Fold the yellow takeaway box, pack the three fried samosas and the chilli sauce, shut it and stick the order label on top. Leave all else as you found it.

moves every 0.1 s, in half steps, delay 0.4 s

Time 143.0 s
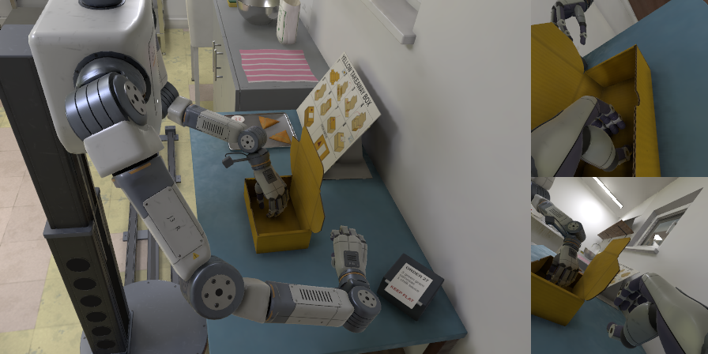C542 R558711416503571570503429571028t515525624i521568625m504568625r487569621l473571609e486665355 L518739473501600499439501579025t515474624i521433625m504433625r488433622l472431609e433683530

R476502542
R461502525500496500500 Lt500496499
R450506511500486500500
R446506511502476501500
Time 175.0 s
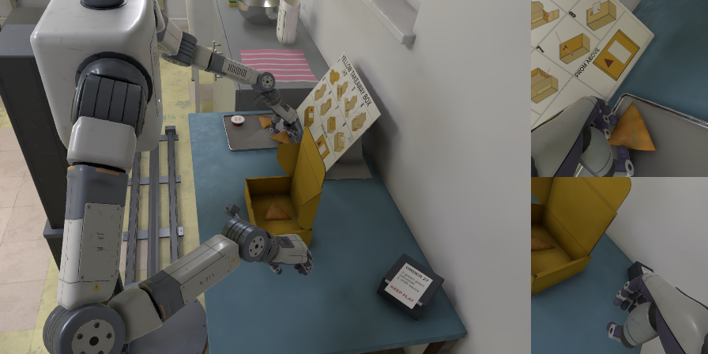C542 R527710400512599507588486546028t515525624i521568625m504569625r487569621l473571609e441658327 L537741573500600500406500534020t517478606i517429607m506456567r490459560l479459554e444657566

L468448438500486500500t501496499i501505499l500500499
L456474413499482502500
L450488400497478501500
L449490397497476501500t500496499m500501501l501500501
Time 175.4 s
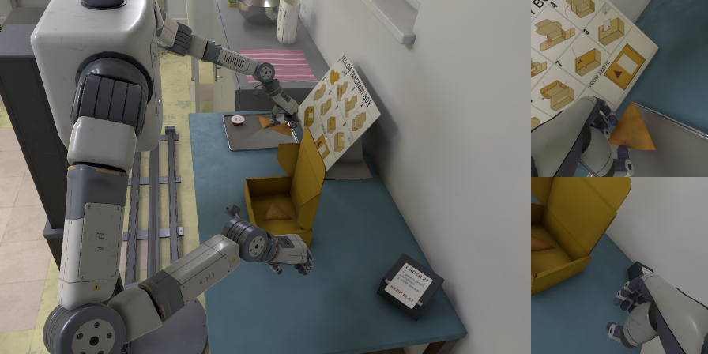C542 R527710400512599507588486546028t515525624i521568625m504569625r487569621l473571609e441658327 L535728570500600501405500531021t517478606i517429607m506455566r490458558l478459553e437649573

L449490397497476501500r500501501
L450490400500476500500m500501502
L450490400500476500500r500501501l500500501
L450490400500476500500r500500501
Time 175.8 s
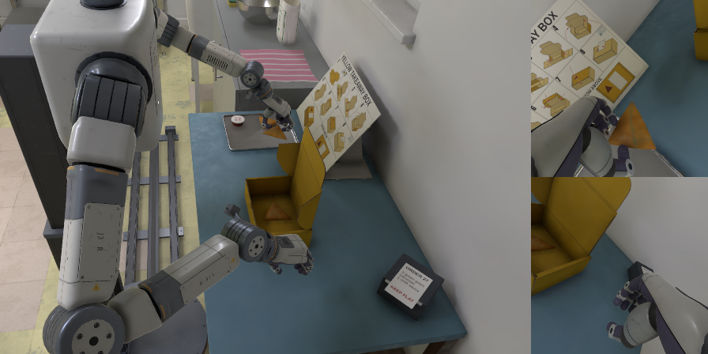C542 R527710400512599507588486546028t515525624i521568625m504569625r487569621l473571609e441658327 L525724551500600500401500517020t517478606i517429608m506455565r490458558l478459553e427648575

L448492399500478500500
L451492401500478500500
L459492396500480500500
L475492394500486500500
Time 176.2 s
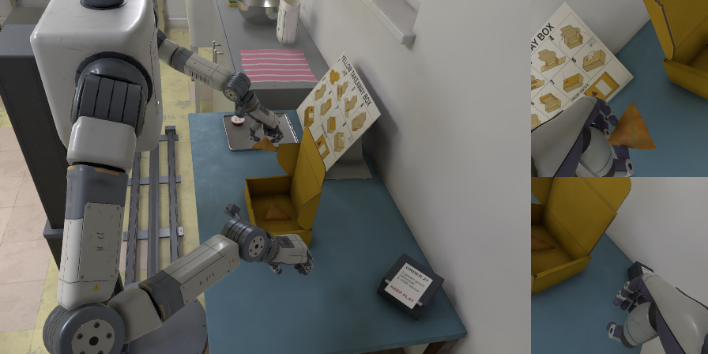C542 R527710400512599507588486546028t515525624i521568625m504569625r487569621l473571609e441658327 L514722529500600500400500500020t517478606i517429608m506456567r490459560l478459554e417658566

L494496390502492501500
L510500390
L520500390499500502500
L525502393
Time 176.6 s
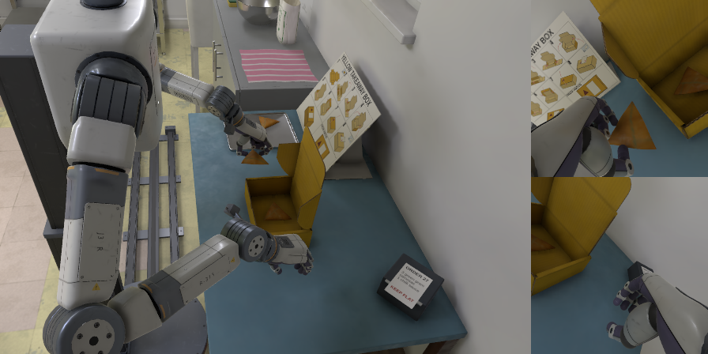C542 R526710400512599507588486546028t515525624i521568625m504569625r487569621l473571609e441658327 L506720511500600500401500487020t517478606i517429608m506456567r490458560l478459554e411668555

L541502412m500499499r500500499l500500499
L559506440
L571520469m500499498r499500498
L573540489e559504481
